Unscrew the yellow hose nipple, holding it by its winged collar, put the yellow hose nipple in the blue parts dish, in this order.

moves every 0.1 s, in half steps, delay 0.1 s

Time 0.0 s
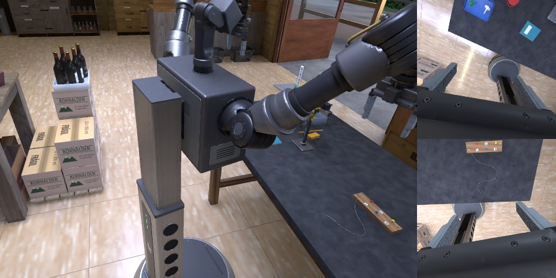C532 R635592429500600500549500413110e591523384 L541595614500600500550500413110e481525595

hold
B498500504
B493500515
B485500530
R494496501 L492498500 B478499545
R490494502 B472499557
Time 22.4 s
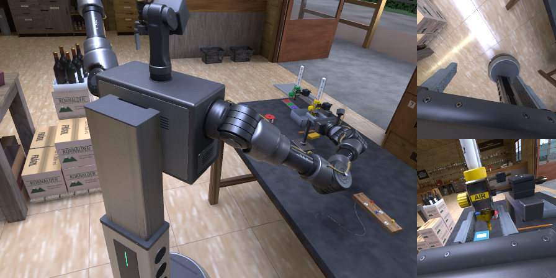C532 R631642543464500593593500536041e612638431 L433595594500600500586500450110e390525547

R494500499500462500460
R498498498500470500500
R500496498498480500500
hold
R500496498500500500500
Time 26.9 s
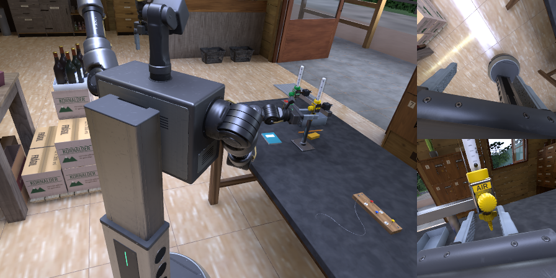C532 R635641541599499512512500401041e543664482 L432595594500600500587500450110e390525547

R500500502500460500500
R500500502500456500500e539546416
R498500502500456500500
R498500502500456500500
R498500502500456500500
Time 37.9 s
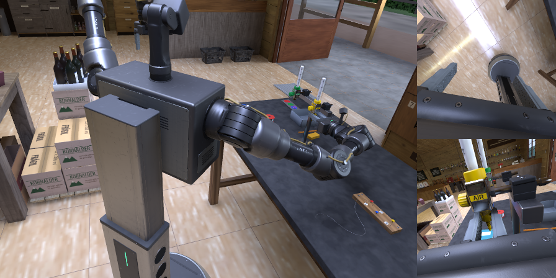C532 R631642543462500592592500538018e612636437 L433595594500600500586500450110e390525547

R504500501500544500500
R504500501500544500500
R504500501502544500500
R504500501502544500500
R504500501500544500500
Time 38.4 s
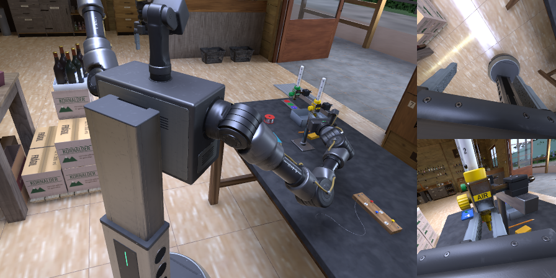C532 R632642544501500600600500499018e597659425 L432595594500600500587500450110e390525547

R504500501500544500500
R504500501502544500500
R504500499502544500500
R504500499500544500500
R504500499500544500500
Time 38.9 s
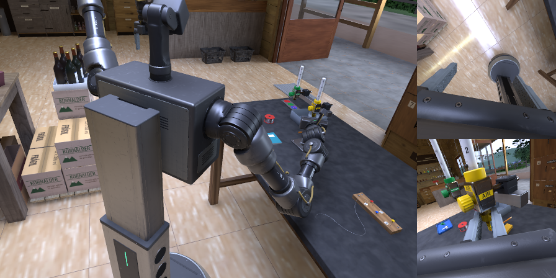C532 R633642543538500593593500462018e582671428 L433595594500600500586500450110e390525547

R504500499500542500500
R504500499500542500500
R503500497500544500500
R503500497500544500500
R503500497500544500500
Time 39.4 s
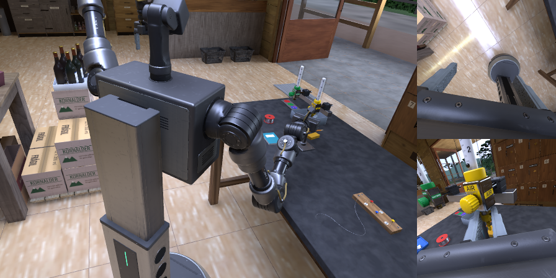C532 R634642543568500573573500432018e563679444 L433595594500600500586500450110e390525547

R503500497500544500500
R503500497500544500500
R503502497500544500500
R503502495500544500500
R503504495500544500500
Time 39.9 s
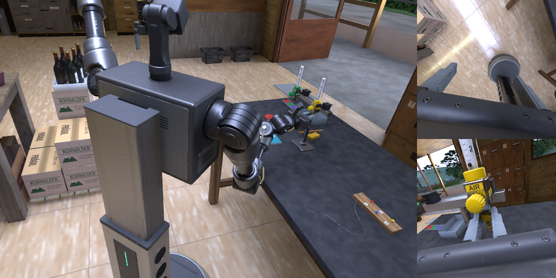C532 R635642542588500547547500412018e549677461 L432595594500600500586500450110e390525547

R503506495500544500500
R503506495500544500500
R501510496498542500500
R501510496498532500500
R500510498498516502500
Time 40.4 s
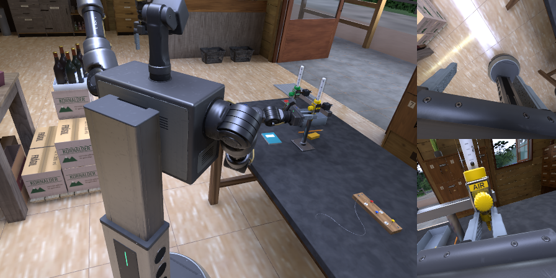C532 R635642541599499512512500401018e541666481 L432595594500600500586500450110e390525547

hold
hold
hold
R500506500500500502523
R500502500500498502500
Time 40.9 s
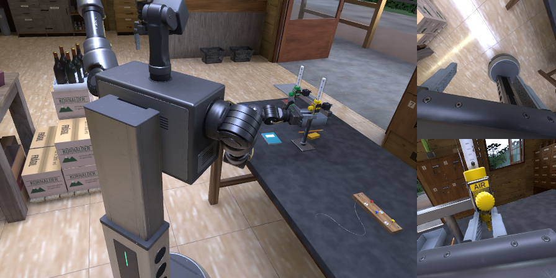C532 R635642540600499508508500400018e540663484 L432595594500600500586500450110e390525547

R500500500500496502500
R502498498500492500500
R502500500500480500500
R500500502500466500500
R500500502500458500500
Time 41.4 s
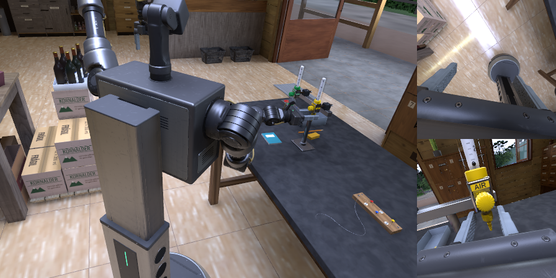C532 R635642541599500517517500401041e540666481 L432595594500600500587500450110e390525547

R498500502500456500500
R498500502500456500500
R497500505500458500500
R499500504500456500500
R498500502500456500500
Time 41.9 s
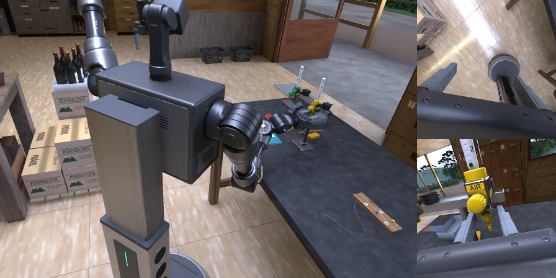C532 R635642542586500550550500414041e548676463 L433595594500600500586500450110e390525547

R498500500500456500500
R497500503500456500500
R498500502502456500500
R498502502500456500500
R497500503500456500500
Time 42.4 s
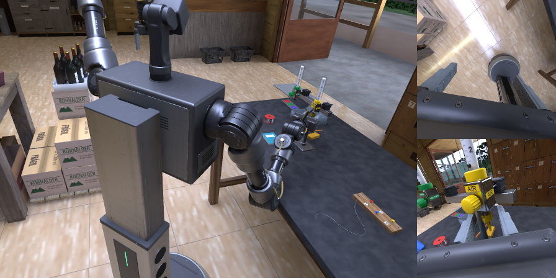C532 R634642543563500577577500437041e564679442 L433595594500600500586500450110e390525547

R497500503500454500500
R496500501500454502500
R498500500500456502500
R496498501500456500500
R496500501500454500500
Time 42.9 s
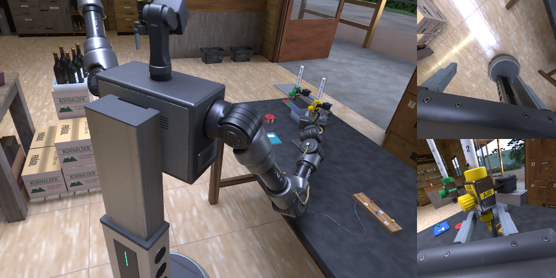C532 R633642543532500595595500468041e583671428 L433595594500600500586500450110e390525547

R496498501500454500500
R498498500500456502500
R496498501500456502500
R496500499500456500500
R496498499500456500500
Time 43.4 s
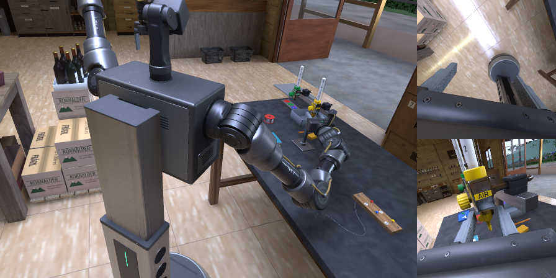C532 R632642544492500600600500508041e600656426 L433595594500600500586500450110e390525547

R496498499500456500500
R494498499500456500500
R496500499500458500500
R496500499498464500500
R498498498498470500500
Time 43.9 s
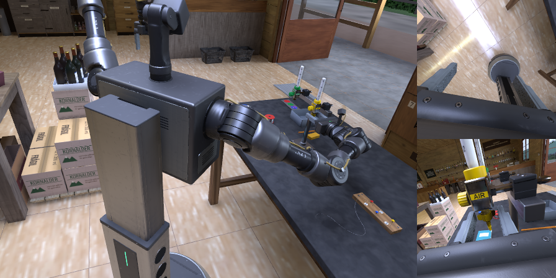C532 R630642544461500592592500539041e610641434 L433595594500600500586500450110e390525547

R494500499498476500500
R498498498500480500460
R500498498500484500500
R502498498500488498500e501452541
R500502498498496498500
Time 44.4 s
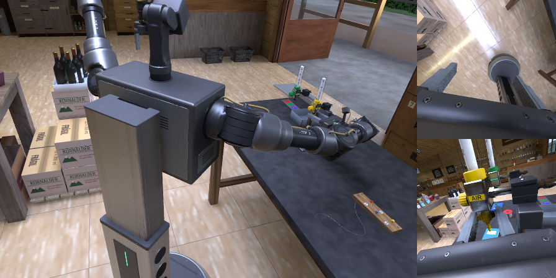C532 R630642543445499584584500555032e615621448 L433595594500600500586500450110e390525547

R498502502500504500500
R498502502500512500500e494542475
R497502503500516500500
R500502502500518500500
R500502500500520500500e480586445
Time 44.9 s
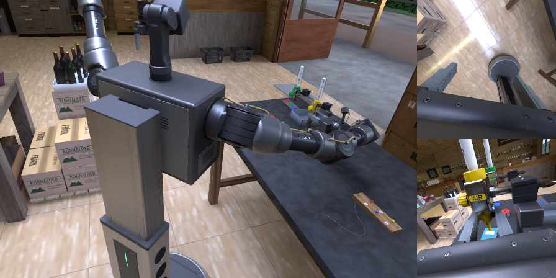C532 R630642543451500587587500549031e614624447 L433595593500600500586500450110e390525547

R502504502500526500500
R502502502500536500500e454606432
R504502501500542500500
R504502501500544500500
R504502501502544500500
